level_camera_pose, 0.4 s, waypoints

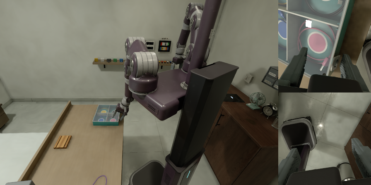R 346 458 1127, 0 100 0, 81 0 59, 94. L -146 770 845, -42 91 -1, 90 42 3, 61. Base. Camera 815, 2 53 85, 100 -4 0
R586614532500600500581500559094 L463692461458591499590542503061 B500500500

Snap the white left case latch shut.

L463694461460591499591540503042
